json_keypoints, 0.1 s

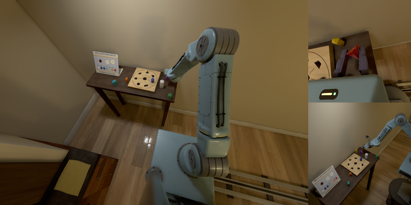R 648 174 95, 76 -3 -65, -4 -100 0, 27. Camera 4 199 698, 48 11 -87, 23 -97 0
{"arm": {"points": [556.8, 177.2, 173.3, 648.6, 197.2, 95.1, 646.9, 150.5, 95.1]}}

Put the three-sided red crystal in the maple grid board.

{"arm": {"points": [563.0, 215.5, 192.3, 652.3, 241.1, 114.1, 655.2, 203.8, 114.1]}}
